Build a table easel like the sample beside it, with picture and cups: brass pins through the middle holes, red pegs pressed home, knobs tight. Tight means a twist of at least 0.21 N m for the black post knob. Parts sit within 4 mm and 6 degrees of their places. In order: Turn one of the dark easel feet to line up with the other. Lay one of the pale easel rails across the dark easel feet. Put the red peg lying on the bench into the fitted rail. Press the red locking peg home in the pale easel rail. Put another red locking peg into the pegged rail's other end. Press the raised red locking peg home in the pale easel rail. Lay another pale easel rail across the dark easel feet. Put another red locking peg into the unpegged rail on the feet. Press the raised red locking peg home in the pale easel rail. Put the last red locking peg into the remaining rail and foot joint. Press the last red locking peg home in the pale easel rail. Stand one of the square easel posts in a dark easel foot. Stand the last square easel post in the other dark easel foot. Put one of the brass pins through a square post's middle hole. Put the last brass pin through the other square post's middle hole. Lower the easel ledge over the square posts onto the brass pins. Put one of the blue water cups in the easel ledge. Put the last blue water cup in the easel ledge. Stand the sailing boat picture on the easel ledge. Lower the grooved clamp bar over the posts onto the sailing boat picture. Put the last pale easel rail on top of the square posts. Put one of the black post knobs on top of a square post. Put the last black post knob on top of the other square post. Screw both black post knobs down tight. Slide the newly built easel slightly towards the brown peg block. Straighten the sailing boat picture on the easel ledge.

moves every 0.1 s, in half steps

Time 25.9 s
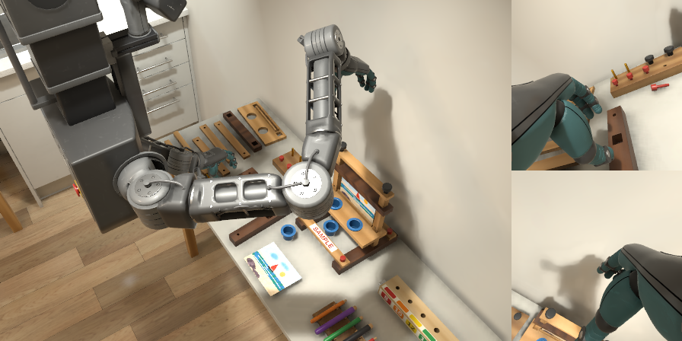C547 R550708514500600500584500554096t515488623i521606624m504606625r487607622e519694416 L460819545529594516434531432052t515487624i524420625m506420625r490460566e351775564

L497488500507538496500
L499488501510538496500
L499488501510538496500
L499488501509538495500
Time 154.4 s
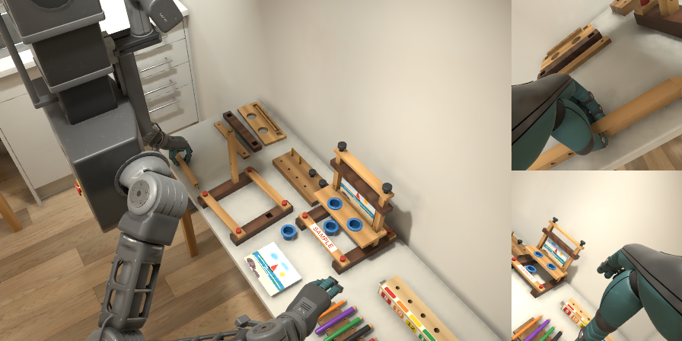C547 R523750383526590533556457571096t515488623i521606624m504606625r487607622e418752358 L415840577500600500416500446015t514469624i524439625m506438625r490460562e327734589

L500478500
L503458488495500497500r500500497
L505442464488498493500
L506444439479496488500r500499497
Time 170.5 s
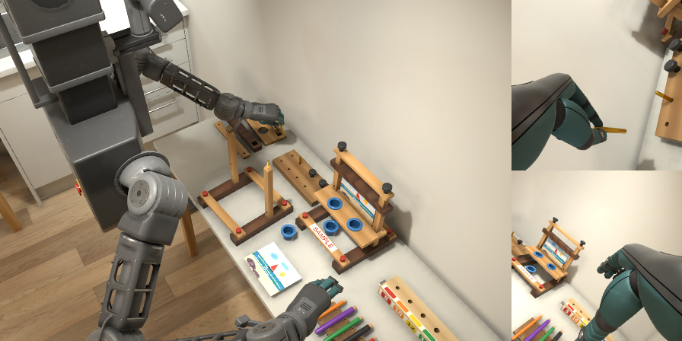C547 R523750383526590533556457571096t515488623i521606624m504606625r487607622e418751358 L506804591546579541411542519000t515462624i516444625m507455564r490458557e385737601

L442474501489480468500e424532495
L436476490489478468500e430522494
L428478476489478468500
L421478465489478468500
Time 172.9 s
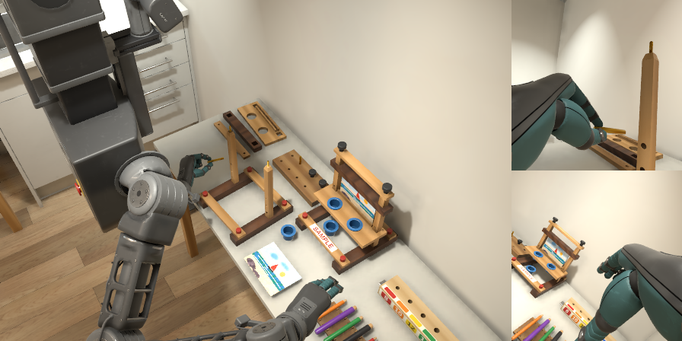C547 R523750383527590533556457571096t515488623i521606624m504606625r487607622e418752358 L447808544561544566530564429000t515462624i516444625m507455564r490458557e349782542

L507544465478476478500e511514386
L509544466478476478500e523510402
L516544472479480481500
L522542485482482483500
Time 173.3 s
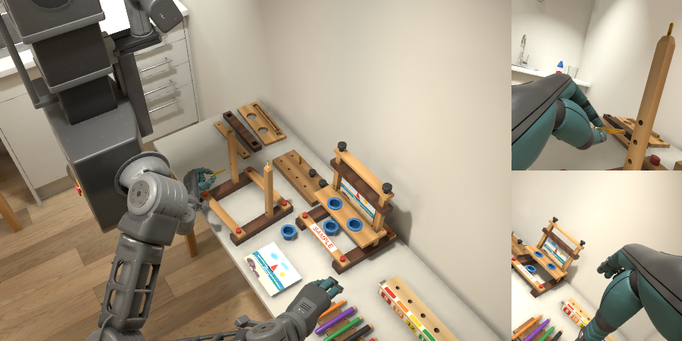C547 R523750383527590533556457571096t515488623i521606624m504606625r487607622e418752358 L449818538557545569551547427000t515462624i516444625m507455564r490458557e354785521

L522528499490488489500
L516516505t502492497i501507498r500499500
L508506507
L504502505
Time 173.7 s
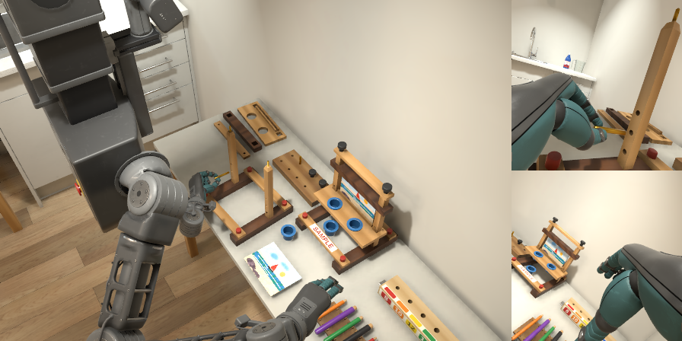C547 R523750383526590533556457571096t515488623i521606624m504606625r487607622e418752358 L452821539556545570555543428000t516461624i516443626m507455564r490457557e359786518

hold
hold
hold
L501500498502500497500
L503502495505500491500
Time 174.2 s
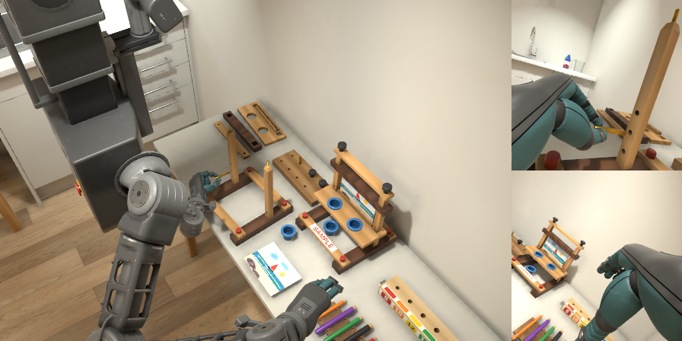C547 R523750383526590533556457571096t515488623i521606624m504606625r487607622e418752358 L452821539557543570555543429000t516461624i516443626m507455564r490457557e360786519

L504502493508498491500
L503502495508498491500
hold
L500500500502500497500
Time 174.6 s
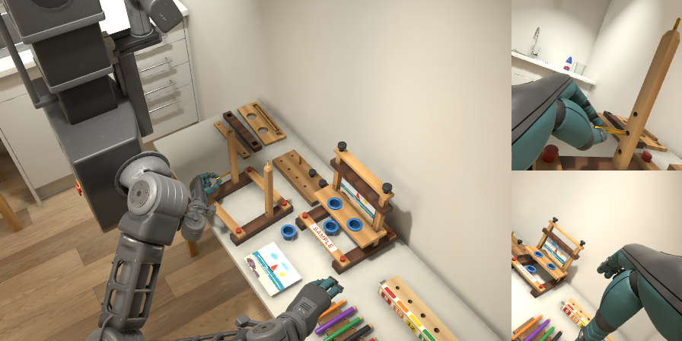C547 R523750383526590533556457571096t515488623i521606624m504606625r487607622e418752358 L453821538558537572558543431000t516461624i516443626m507455564r490457557e362786518

L500500500t500493498
hold
hold
hold
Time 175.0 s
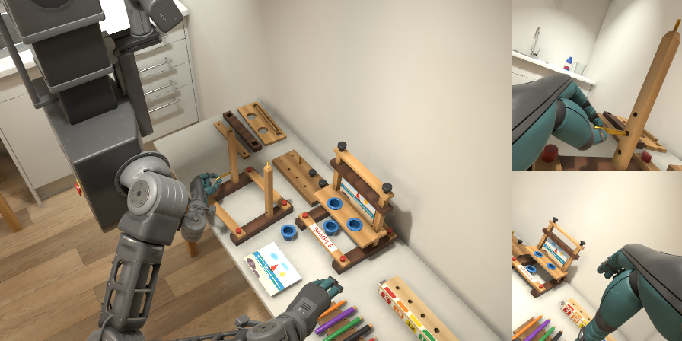C547 R523750383526590533556457571096t515488623i521606624m504606625r487607622e418752358 L453821538559537572559542431000t515462624i516443626m507455564r490457557e362786518

L503500502500498500500
L507500504501496498500
L509500505
L510500506
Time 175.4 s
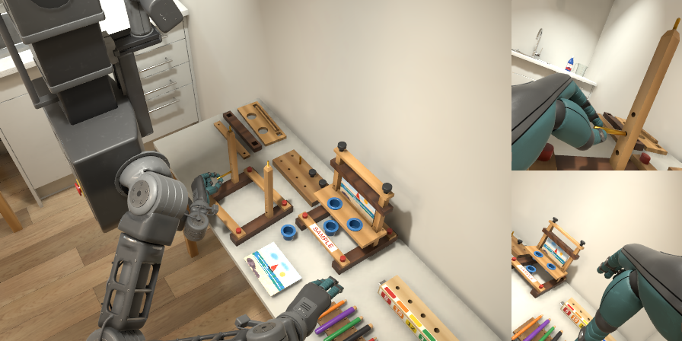C547 R523750383526590533556457571096t515488623i521606624m504606625r487607622e418752358 L454821539558536573560542432000t515462624i516443626m507455564r490457557e364786517

L509500508
L508500507
L505500503
hold
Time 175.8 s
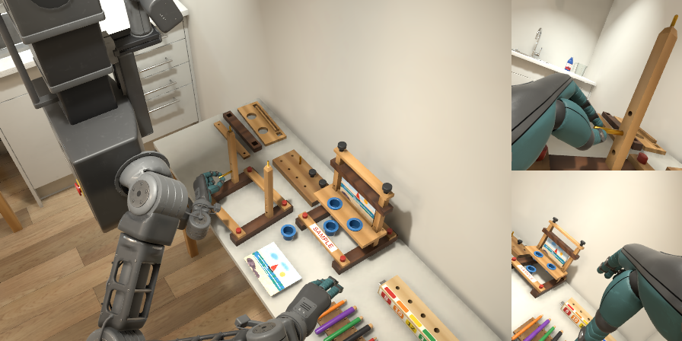C547 R523750383526590533556457571096t515488623i521606624m504606625r487607622e418752358 L456821540558536573560542432000t515462624i516443626m507455564r490457557e365787518

hold
hold
L503500502
L506500506
L508500507
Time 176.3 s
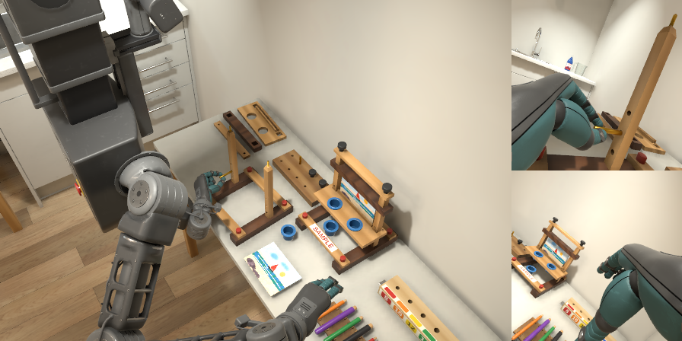C547 R523750383526590533556457571096t515488623i521606624m504606625r487607622e418752358 L456821540558536573560542432000t515462624i516443626m507455564r490457557e366787518

L509500508
L510500506
L510500506
L509500508
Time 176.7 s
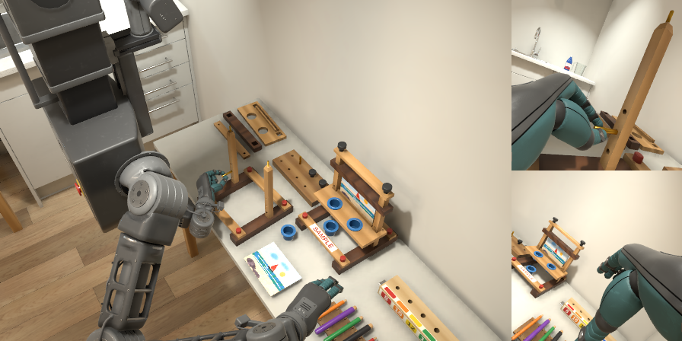C547 R523750383526590533556457571096t515488623i521606624m504606625r487607622e418752358 L458821542558536573560542432000t515462624i516443626m507455564r490457557e367787518

L509498508
L509498508
L509500508
L508500507
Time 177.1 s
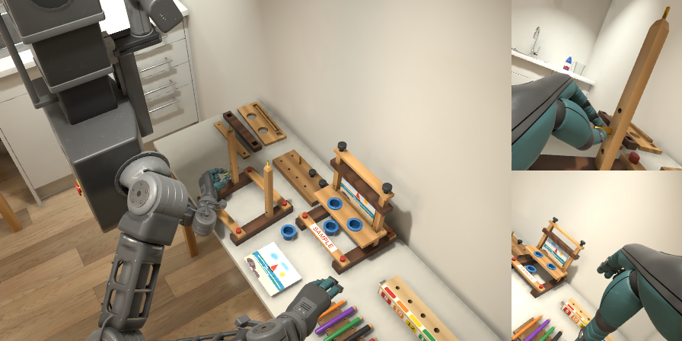C547 R523750383526590533556457571096t515488623i521606624m504606625r487607622e418752358 L460821543558536573560542432000t515462624i516443626m507455564r490457557e369787519

L509500505t502493498i501508497
L510500506
L510500506
L508500507
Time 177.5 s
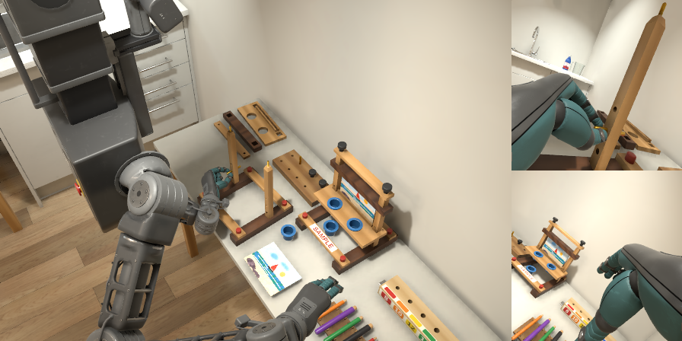C547 R523750383526590533556457571096t515488623i521606624m504606625r487607622e418752358 L462821545558536573560542432000t516462624i516444625m507455564r490457557e370787519

hold
hold
hold
Lt500496499i500504499
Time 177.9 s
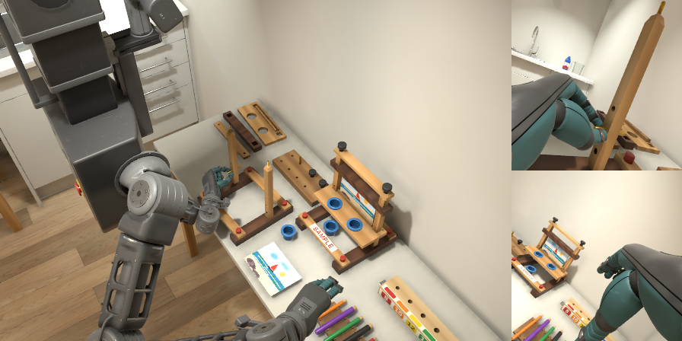C547 R523750383526590533556457571096t515488623i521606624m504606625r487607622e418752358 L463821545558536573560542432000t516462624i516444625m507455564r490457557e371787520

Lt500499500i500501500
Lt500502500i500498500
Lt500504500i499496500
Lt500508500i499492500m500500502r500501502
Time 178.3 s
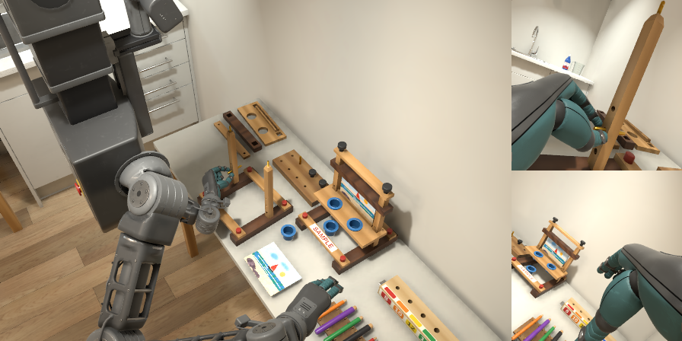C547 R523750383526590533556457571096t515488623i521606624m504606625r487607622e418752358 L463821545558536573560542432002t515465624i516440625m507455564r490457557e371787520

Lt500508500i499493500m500502504r500501505
Lt500505500m500501507r500502506
Li500499500r500502506
Lm500500505r500501504
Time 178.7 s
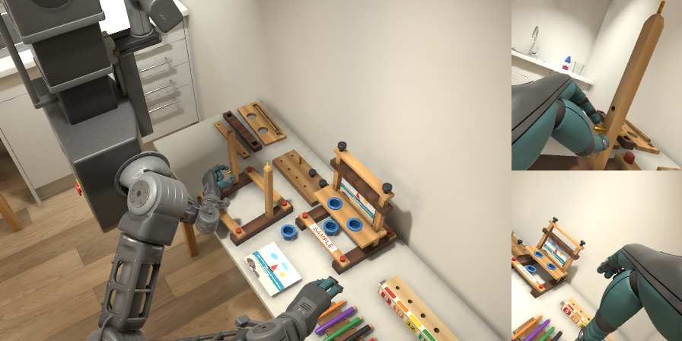C547 R523750383526590533556457571096t515488623i521606624m504606625r487607622e418752358 L463821545558536573560542432011t515472624i515434626m507457571r490460564e371787520

Lm500500502
L495496493m499500502r500500501
L487490483m499499502r500500501
L481470473503504502500
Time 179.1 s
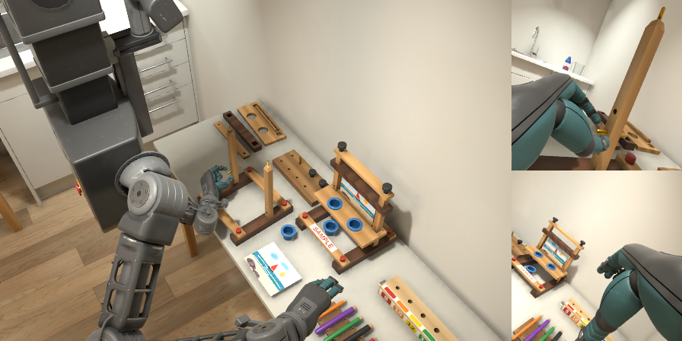C547 R523750383526590533556457571096t515488623i521606624m504606625r487607622e418752358 L461819543558536573560542432011t515472624i515435626m506457574r490460566e369787519

L481440468510508506500
L486414476516512512500
L500398488520516514500
L508390498523518516500
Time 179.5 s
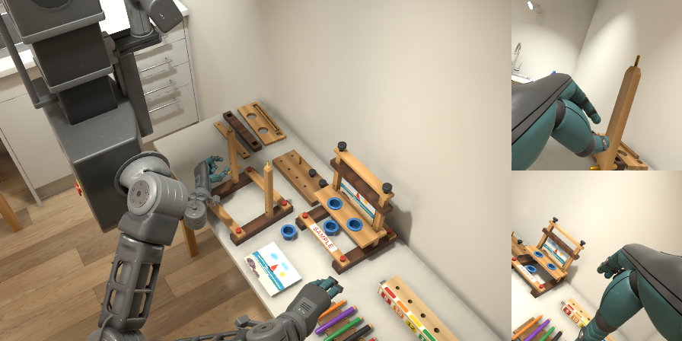C547 R523750383526590533556457571096t515488623i521606624m504606625r487607622e418752358 L459801538562533571549555432011t515472624i515435626m506456574r490460566e362787522

L512386500523518516500
L514388499523520516500
L515390502525520517500
L522400506527520518500
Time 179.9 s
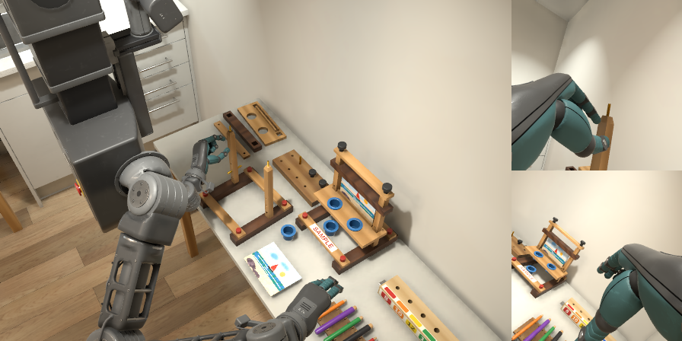C547 R523750383526590533556457571096t515488623i521606624m504606625r487607622e418752358 L463777538568529567531571437011t515472624i515435626m506456574r490460566e358786530

L529414510528520519500
L536430514528522519500
L541444517528522519500
L546456520528520519500
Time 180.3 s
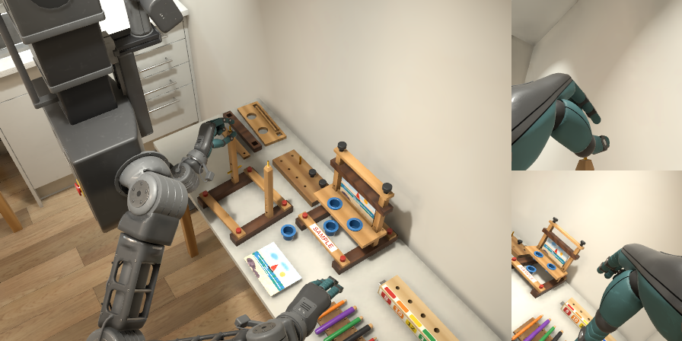C547 R523750383526590533556457571096t515488623i521606624m504606625r487607622e418752358 L471763541574527562511586450011t515472624i515435626m506456574r490460566e358785540

L550466522526520520500
L551470523526520520500
L552476526528520519500e520484560
L554478527528520519500
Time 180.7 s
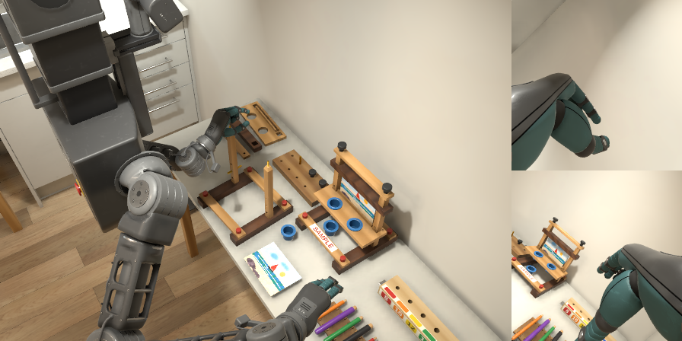C547 R523750383526590533556457571096t515488623i521606624m504606625r487607622e418752358 L482757546578526557492594468011t515472624i515435626m506456574r490460566e362783551

L555478525527520521500
L555478525526520520500
L555480525527520518500
L541484522521516515500
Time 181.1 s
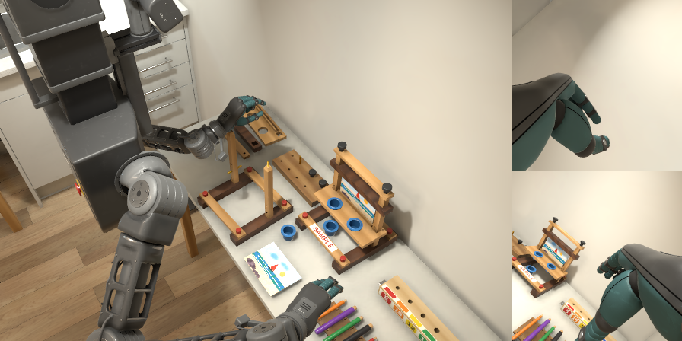C547 R523750383526590533556457571096t515488623i521606624m504606625r487607622e418752358 L494753551582526551476596489011t515472624i515435626m506456574r490460566e366779563

L520492509
hold
L501502498500500500500
L500500500
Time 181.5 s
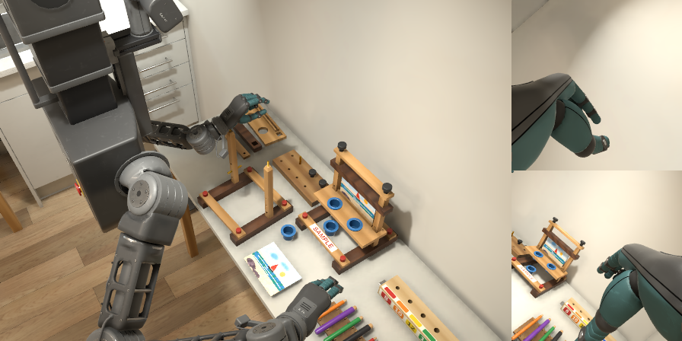C547 R523750383526590533556457571096t515488623i521606624m504606625r487607622e418752358 L495753552582527550474596492011t515472624i515435626m506456574r490460566e367778565

L512494507507504504500
L533486515516512512500
L550480525524518519500e526468555
L555478525527520521500e532460560
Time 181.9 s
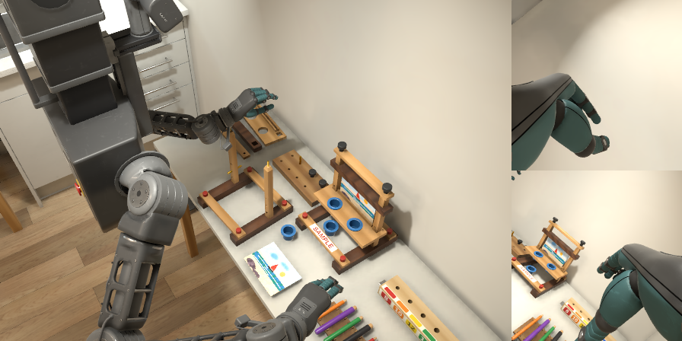C547 R523750383526590533556457571096t515488623i521606624m504606625r487607622e418752358 L503750555584529546465593507011t515472624i515435626m506456574r490460566e371774571

L554480527527520521500e533456559
L555482525527520521500e534452557
L553484524527520521500e536446558
L550492522527520521500e534442557
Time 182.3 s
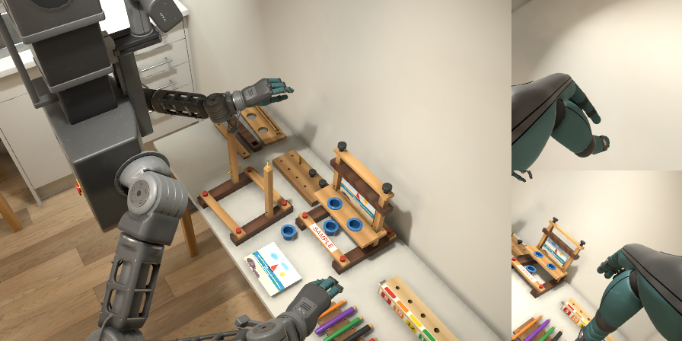C547 R523750383526590533556457571096t515488623i521606624m504606625r487607622e418751358 L514747560586533540454583531011t515472624i515435626m506456574r490460566e378764583

L543502521527520521500e530440552
L540512519527520521500e527440546
L531528518526520520500e522444538
L523548516527518521500e514452531
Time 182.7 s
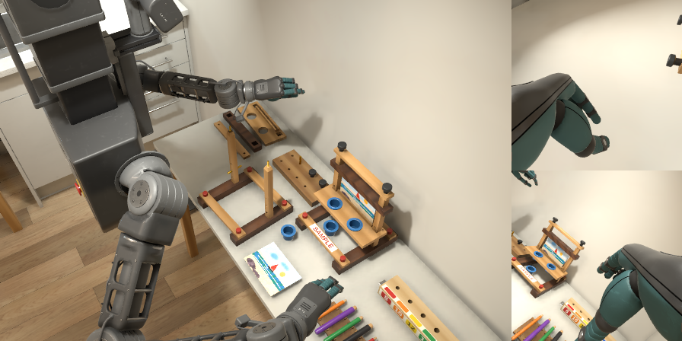C547 R523750383526590533555457571096t515488623i521606624m504606625r487607622e418752358 L522751564586538535449568553011t515472624i515435626m506456574r490460566e384752593

L512570512527518521500e508466521
L503590506528518519500e502484508
L495606504527516518500e499498502
L492614502526516520500e501504498
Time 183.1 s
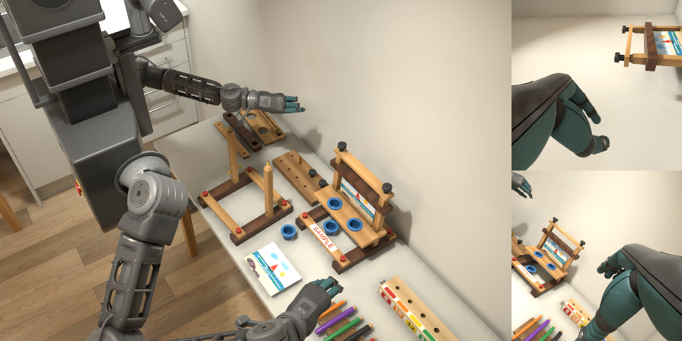C547 R523750383526590533556457571096t515488623i521606624m504606625r487607622e418751358 L522771566584543533448548571011t515472624i515435626m506456574r490460566e384748595

L492614502526516520500
L491610504527516518500
L491612504527516518500
L492612502526516520500
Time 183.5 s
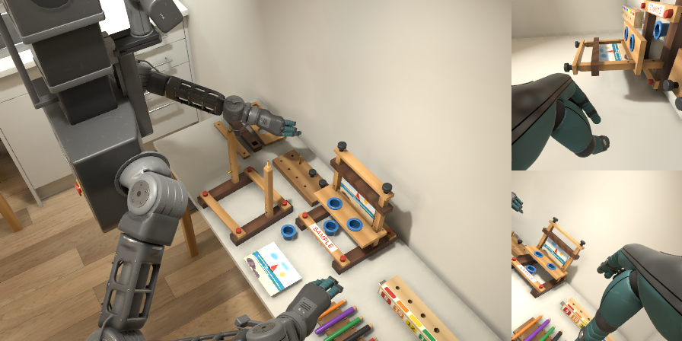C547 R523750383526590533556457571096t515488623i521606624m504606625r487607622e418752358 L520795566582548531453526584011t515472624i515435626m506456574r490460566e386751593

L494610503526514520500
L494610503526514520500
L495606504524514519500
L503592506520512514500
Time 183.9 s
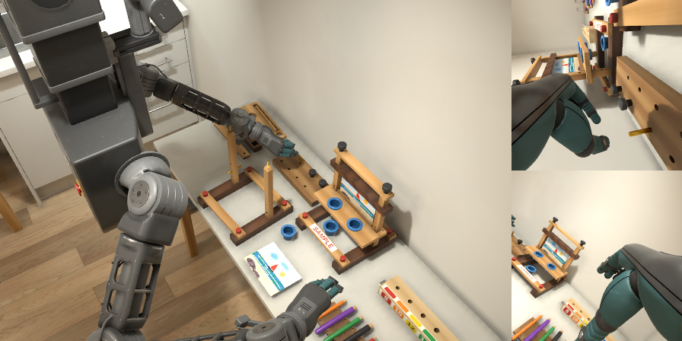C547 R523750383526590533556457571096t515488623i521606624m504606625r487607622e418752358 L519818567579552532460504592011t515472624i515435626m506456574r490460566e392752591

L511568509513508510500
L514540508
L510518506
hold
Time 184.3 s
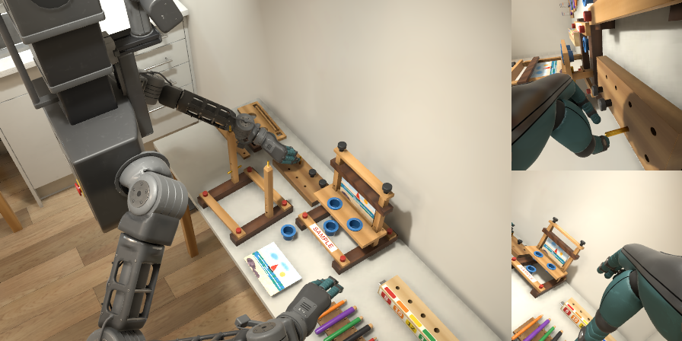C547 R523750383526590533556457571096t515488623i521606624m504606625r487607622e418752358 L521825569578554532462500593011t515472624i515435626m506456574r490460566e396757586

hold
hold
hold
L503504502
L510508503
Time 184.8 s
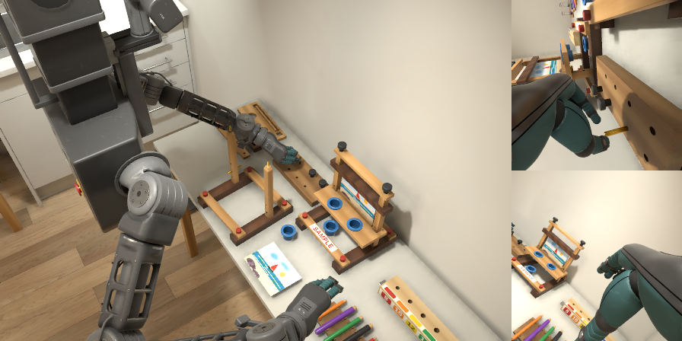C547 R523750383526590533556457571096t515488623i521606624m504606625r487607622e418752358 L521826569578554532462500593011t515472624i515435626m506456574r490460566e397757585

L515514506
L518518508
L517518507
L511512504
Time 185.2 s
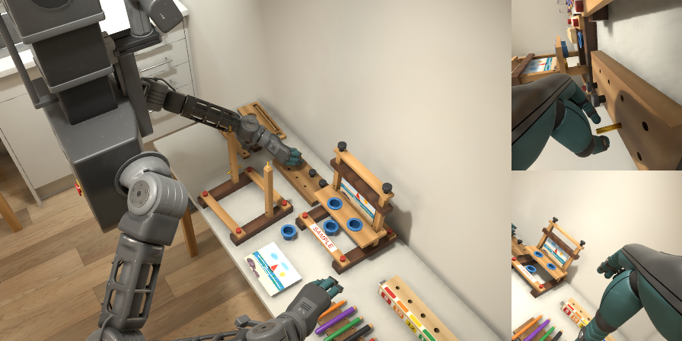C547 R523750383526590533556457571096t515488623i521606624m504606625r487607622e418752358 L525829570578554532462500593011t515472624i515435626m506456574r490460566e400760581

L505506503500498500500
hold
hold
Lt500495500i501506500
